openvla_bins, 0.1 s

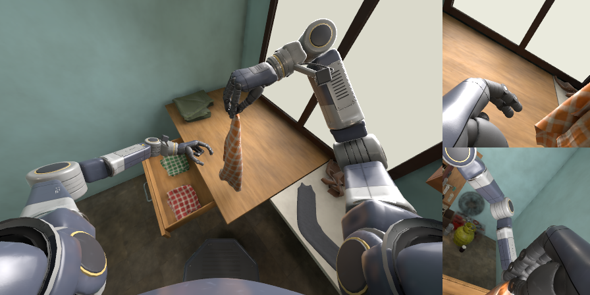R 32 -95 404, -39 65 65, -87 -5 -48, 0, tips 12 42 124, 22 48 125, 4 47 125, -13 47 122, -27 49 109. L -71 47 689, 78 63 2, -53 67 -51, 56, tips 15 -11 124, 23 -82 125, 6 -83 126, -10 -40 66, -21 -39 60. Base. Head 0 52. Camera 1507, 0 -61 -79

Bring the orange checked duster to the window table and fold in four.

129 127 129 128 132 135 0 128 128 128 128 128 128 128 128 128 128 128 128 128 128 128 127 129 128 128 125 124 151 128 128 128 128 128 128 128 128 128 128 128 128 128 128 128 128 128 128 128 128
